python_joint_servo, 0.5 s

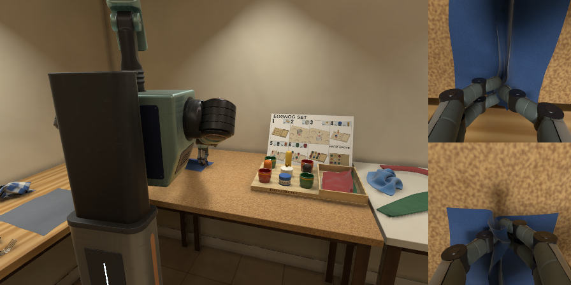R joints 62 -20 30 -7 -94 -155, 652 -25 20, -2 3 -100, -99 14 3, 0, tips 0 -6 146, 12 7 148, -12 9 148. L joints 62 -8 39 -4 -99 -2, 688 153 46, 3 -1 -100, -99 14 -3, 0, tips 0 7 143, 12 -6 145, -12 -6 145. Torso joints 630. Base. Camera -596 -389 510, 93 23 -28, 23 -97 -2
right.servo_j([1.089, -0.342, 0.523, -0.118, -1.642, -2.703])
right.gripper.move(0.000)
right.move_thumb(0.000, -0.006, 0.146)
right.move_index(0.012, 0.007, 0.148)
right.move_middle(-0.012, 0.009, 0.148)
left.servo_j([1.077, -0.142, 0.673, -0.063, -1.720, -0.028])
left.gripper.move(0.000)
left.move_thumb(0.000, 0.007, 0.143)
left.move_index(0.012, -0.006, 0.145)
left.move_middle(-0.012, -0.006, 0.145)
torso.move(0.630)
base.move(0.000, 0.000, 0.000)

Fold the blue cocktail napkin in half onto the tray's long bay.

right.move_thumb(0.000, 0.005, 0.142)
right.move_index(0.012, -0.001, 0.144)
right.move_middle(-0.012, -0.002, 0.144)
left.servo_j([1.079, -0.144, 0.665, -0.069, -1.711, -0.027])
left.gripper.move(0.016)
left.move_thumb(0.000, 0.024, 0.145)
left.move_index(0.012, -0.023, 0.147)
left.move_middle(-0.012, -0.023, 0.147)
